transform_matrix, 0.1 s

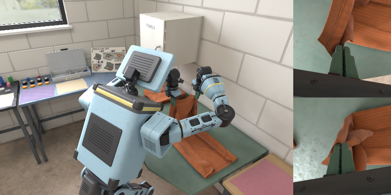R 545 -215 267, 13 16 -98, -37 -91 -20, 2. L 369 -134 269, 11 -4 -99, -38 -92 0, 2. Base. Camera -535 -648 950, 66 54 -52, 63 -78 -1
right matrix: 0.920 -0.369 0.130 0.545 -0.387 -0.908 0.160 -0.215 0.059 -0.198 -0.979 0.267; gripper: 0.002
left matrix: 0.917 -0.384 0.108 0.369 -0.382 -0.923 -0.044 -0.134 0.117 -0.001 -0.993 0.269; gripper: 0.002
base: 0.000 0.000 0.000

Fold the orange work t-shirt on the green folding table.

right matrix: 0.920 -0.369 0.131 0.546 -0.387 -0.908 0.161 -0.214 0.059 -0.198 -0.978 0.267; gripper: 0.001
left matrix: 0.917 -0.384 0.108 0.370 -0.382 -0.923 -0.044 -0.132 0.116 -0.001 -0.993 0.269; gripper: 0.001
base: -0.001 -0.002 0.000
